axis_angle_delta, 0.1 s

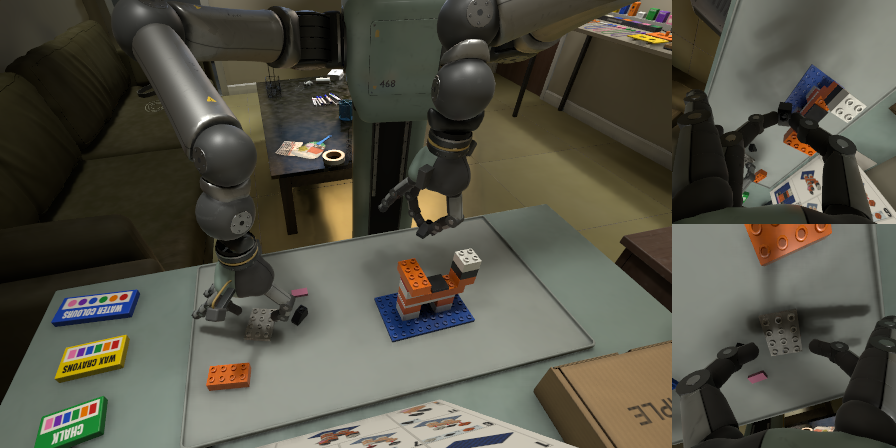R 567 -337 40, 1 0 -100, -23 -97 0, 54, tips 0 -37 132, 23 101 131, 0 35 134, -23 102 130. L 479 -30 162, -3 -4 -100, 76 64 -5, 9, tips 0 14 144, 23 -89 140, 0 -12 146, -23 -82 144. Base. Camera 936 -195 560, -76 1 -65, 4 100 -3

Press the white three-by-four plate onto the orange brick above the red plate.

right position: 0.0 0.0 0.0; gripper: 5.4; thumb: 0.0 0.0 0.1; index: 0.0 0.3 -0.2; middle: 0.0 0.0 0.0; ring: 0.0 0.1 -0.1
left position: -1.8 5.2 0.1; rotation: 0.03 0.04 1.00 11.6; gripper: 0.0; thumb: 0.0 -2.4 -1.3; index: 0.0 0.0 0.0; middle: 0.0 3.6 -2.4; ring: 0.0 0.0 0.0
base: 0.0 0.0 0.0
